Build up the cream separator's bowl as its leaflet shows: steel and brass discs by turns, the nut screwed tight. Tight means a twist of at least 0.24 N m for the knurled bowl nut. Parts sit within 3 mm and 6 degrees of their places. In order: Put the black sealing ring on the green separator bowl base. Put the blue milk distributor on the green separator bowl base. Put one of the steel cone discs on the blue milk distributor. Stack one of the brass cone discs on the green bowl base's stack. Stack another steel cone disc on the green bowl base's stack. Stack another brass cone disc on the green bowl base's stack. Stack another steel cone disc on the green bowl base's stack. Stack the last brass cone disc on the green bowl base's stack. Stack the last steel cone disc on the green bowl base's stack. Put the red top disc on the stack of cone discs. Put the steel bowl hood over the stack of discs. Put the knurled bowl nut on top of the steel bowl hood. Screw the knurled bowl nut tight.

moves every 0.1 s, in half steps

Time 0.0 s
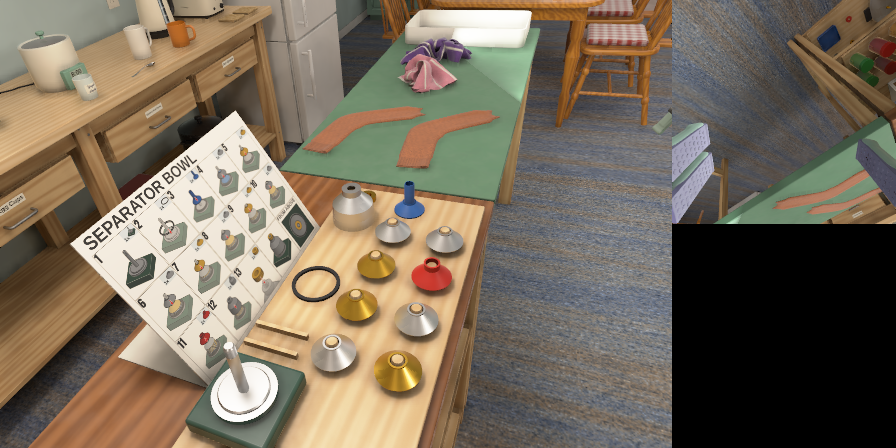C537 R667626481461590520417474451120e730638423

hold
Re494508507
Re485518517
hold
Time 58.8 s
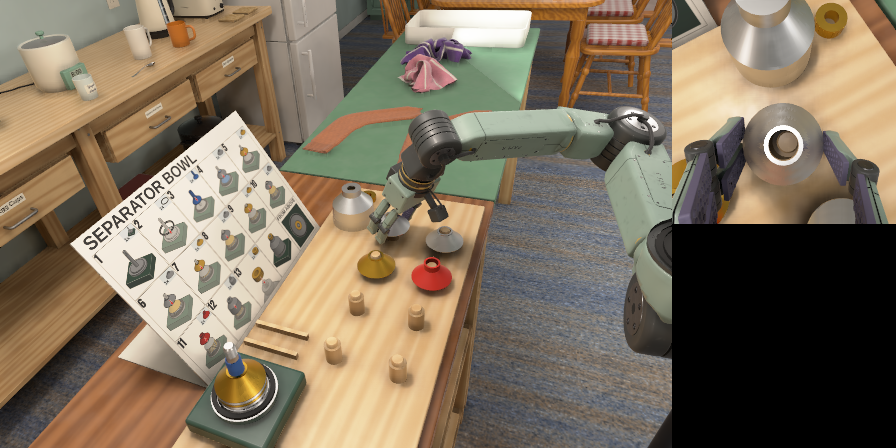C537 R519645446474591534580500560070e621609444

R463436444500482500500
R448448422500476500500e439472504
R439460411500472500500e428478504
R438470409500470500500e425480501
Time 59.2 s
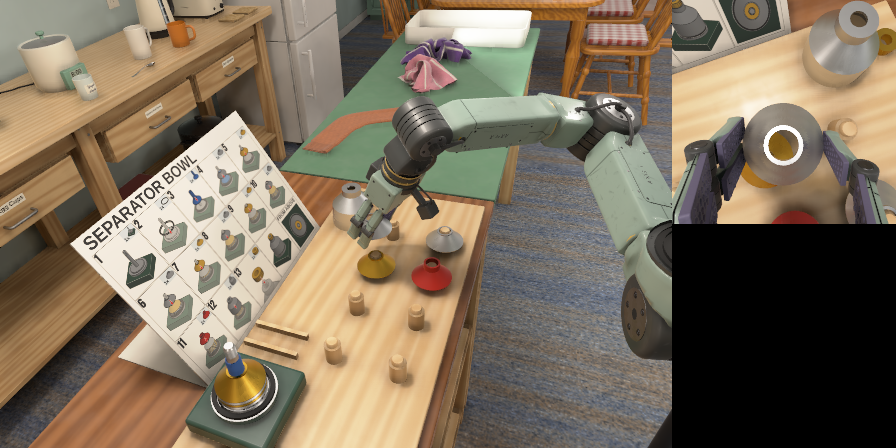C537 R508633428469591529567499574070e609602444

R437472407500468500500
R438474409498468501500
R437474407498466501500
R437474407499464503500
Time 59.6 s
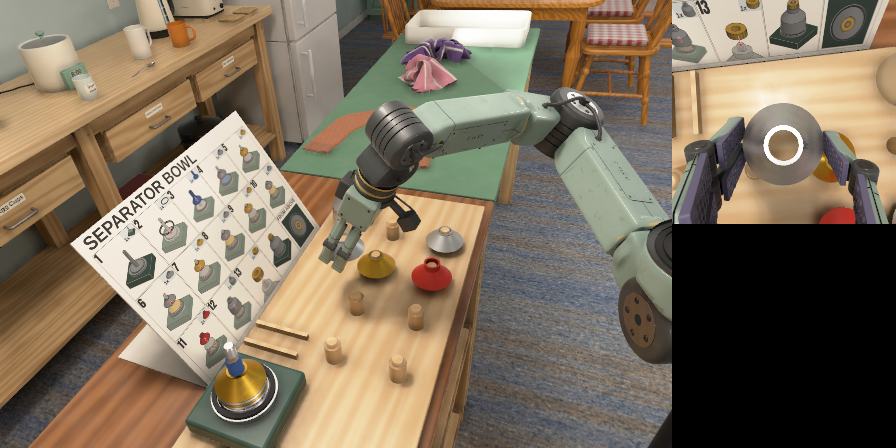C537 R494627408463591520547500588070e593597443

R436472405501462502500
R437472407500464500500
R436472405500464500500
R437474407498466501500
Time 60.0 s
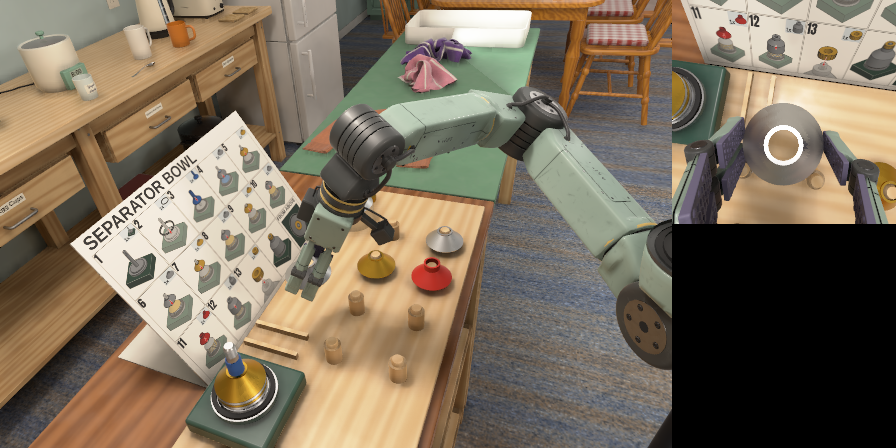C537 R481621389459591510522499598070e575593438

R437474407499466503500
R436476405499468503500
R437480407501470502500
R436482405500472500500
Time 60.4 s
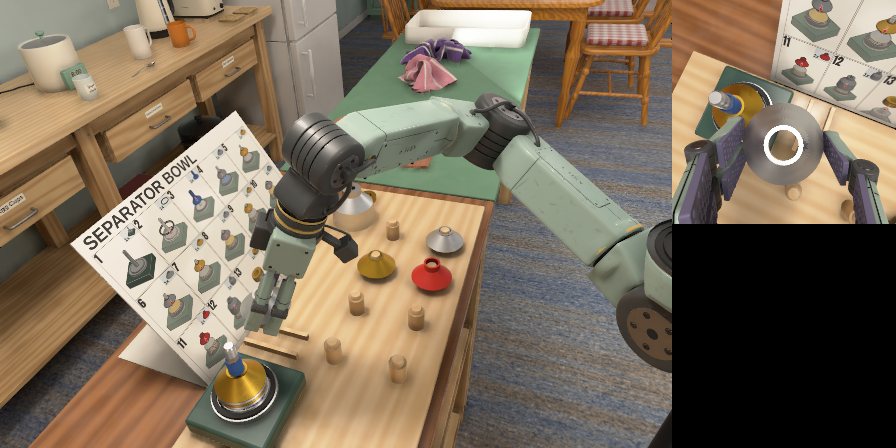C537 R468617369458591500499500600070e558590429

R441488412500476500500
R454492431499484503500
R467498453499490503500e462506471
R484500478
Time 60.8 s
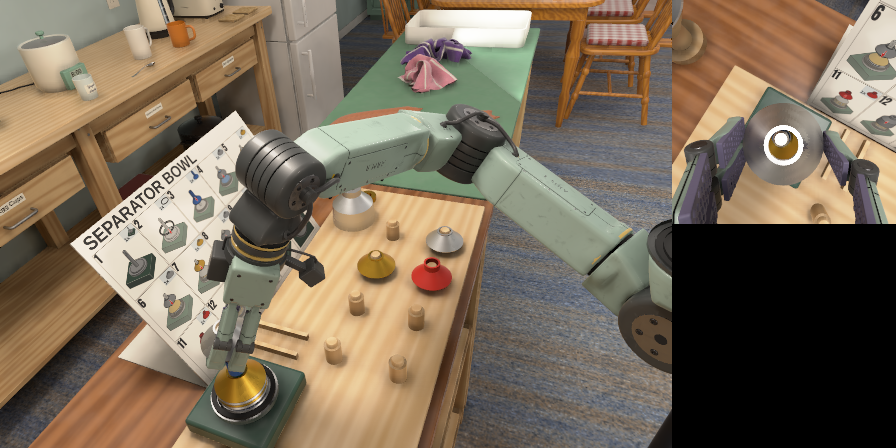C537 R459615356458591495489500599070e545589419

R495500493
hold
hold
hold
hold
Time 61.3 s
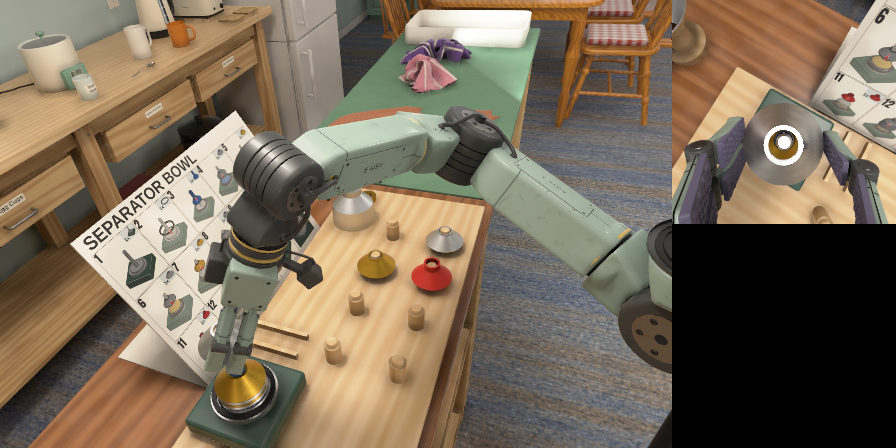C537 R459615355458591495488500599070e544590419

R500518500
R500538500
R498556501
R501562502
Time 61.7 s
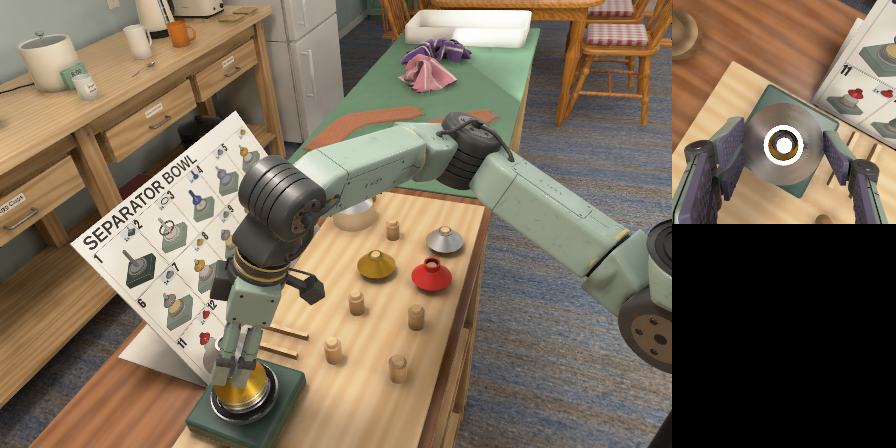C537 R458624355458591495488500599070e544593420

R501558502
R501546502
R500536500
R500528500
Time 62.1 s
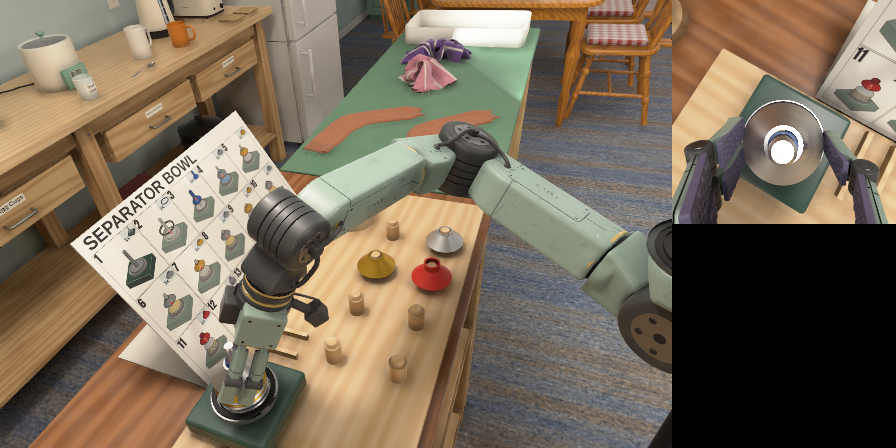C537 R458633355458591495488500599070e545598422

R502516499
hold
hold
hold
R500500500500500500514
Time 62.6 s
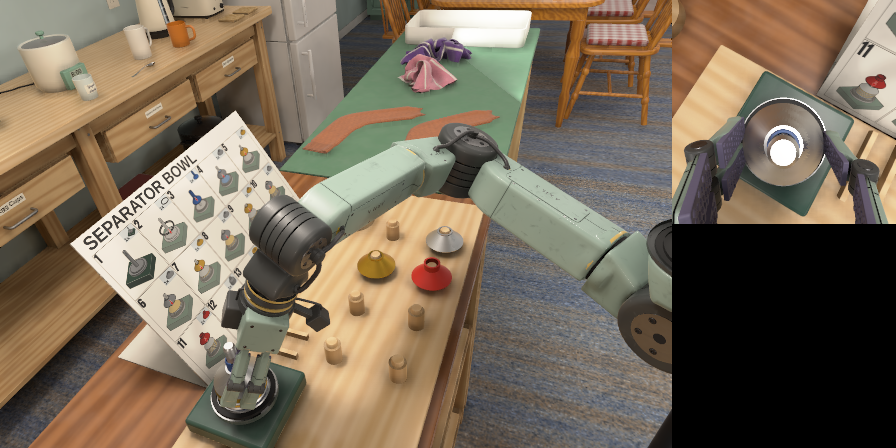C537 R459635355458591495488500599070e545599423

R500500500500500500512
hold
hold
hold
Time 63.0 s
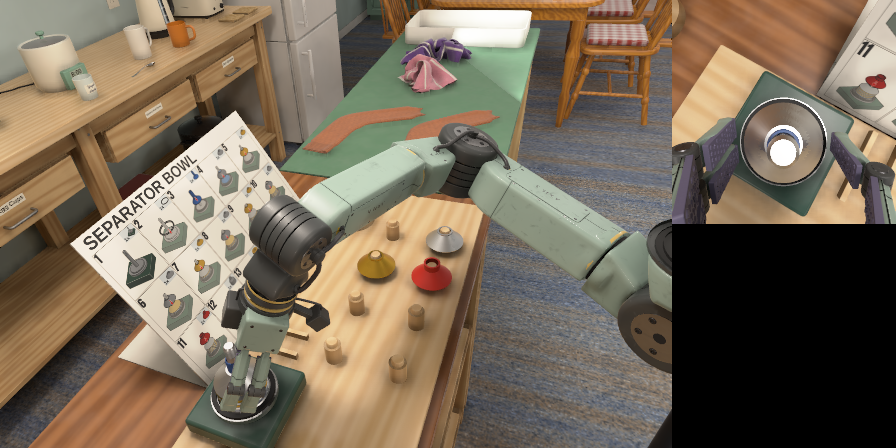C537 R459635355458591495488500599084e545599423

hold
hold
hold
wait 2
R519492503500500500508
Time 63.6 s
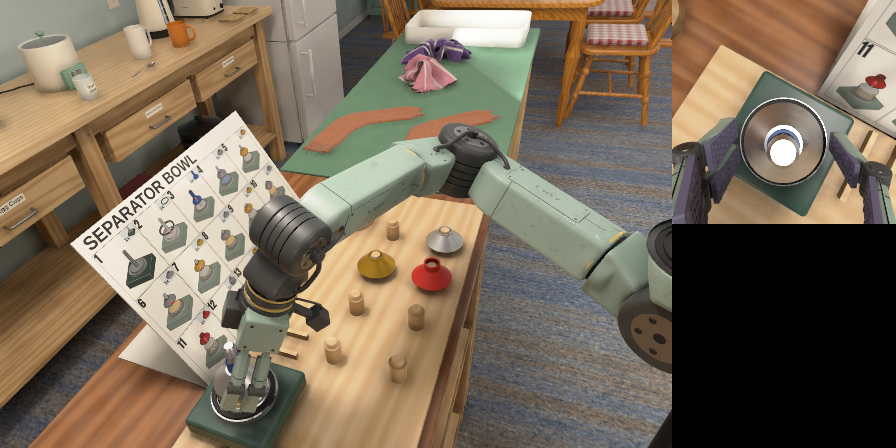C537 R459635355458591495488500599082e545599423

R540484507
R562480524500506500500
R574484543500512500500
R579488564500518500500
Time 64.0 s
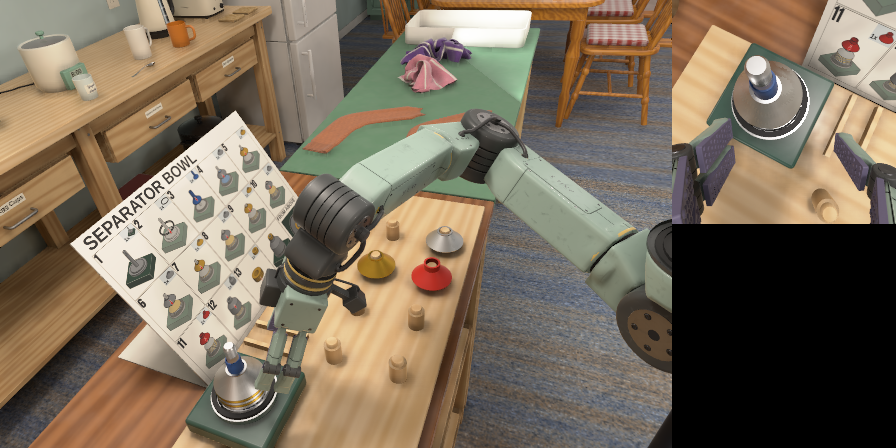C537 R473631362457590497494500600090e554596429

R573496576500522500500e578504545
R568502584499528498500e578510541
R564506590501530497500
R560508592501532497500
